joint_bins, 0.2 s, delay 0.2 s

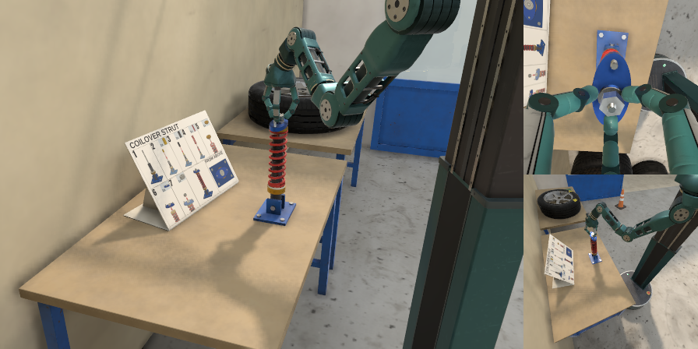R joints 69 35 92 15 -90 161, 293 -475 1044, 0 -1 -100, -71 70 0, 33, tips 0 -26 153, 21 12 152, -22 13 152. Torso joints 766. Base. Camera 408 874 1450, -4 -91 -41, -100 4 2

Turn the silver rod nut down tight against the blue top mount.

132 144 95 159 96 59 46 128 132 128 124 126 128 131 126 128 128 128 128 128
